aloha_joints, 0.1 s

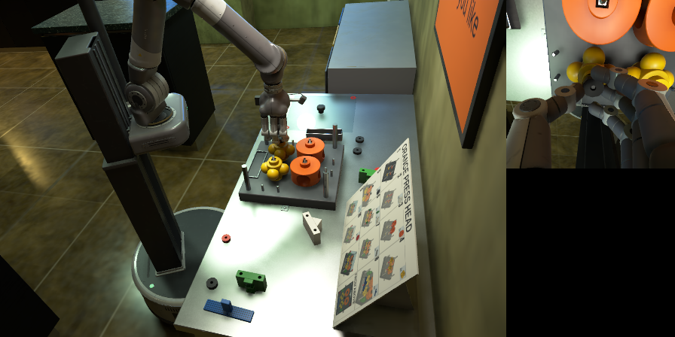R joints 30 17 8 120 -16 51 80, 471 -171 137, -1 1 -100, -40 -92 -1, 22, tips 0 -20 175, 30 9 173, 0 25 178, -30 8 174. Torso joints 730. Base. Camera 293 -1213 863, 5 77 -63, 97 -18 -14
[0.520, 0.303, 0.133, 2.088, -0.283, 0.896, 1.389, 0.14, 0.000, -0.020, 0.175, 0.030, 0.009, 0.173, 0.000, 0.025, 0.178, -0.030, 0.008, 0.174, 0.730, 0.000, 0.000, 0.000]

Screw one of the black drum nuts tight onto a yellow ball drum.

[0.519, 0.310, 0.124, 2.074, -0.285, 0.895, 1.408, 0.04, 0.000, 0.000, 0.166, 0.030, 0.009, 0.173, 0.000, 0.003, 0.172, -0.030, 0.009, 0.174, 0.730, 0.000, 0.000, -0.001]
